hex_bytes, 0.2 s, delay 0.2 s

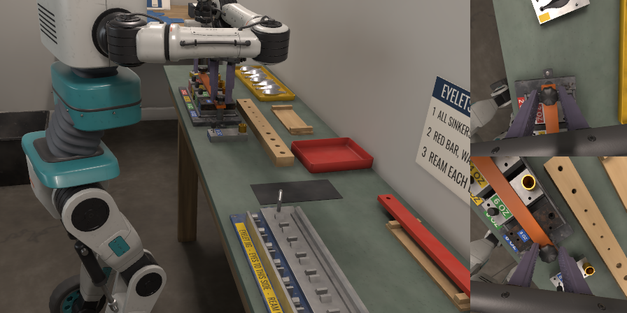R -14 480 1364, 0 100 0, 87 0 -50, 38. L -86 481 1658, 0 100 0, 96 0 29, 38. Base. Camera 566, 3 44 90, 100 -6 0

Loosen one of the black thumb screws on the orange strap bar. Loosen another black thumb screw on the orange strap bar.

8008008007FA800DAEB47800800800808801D93B32800800800
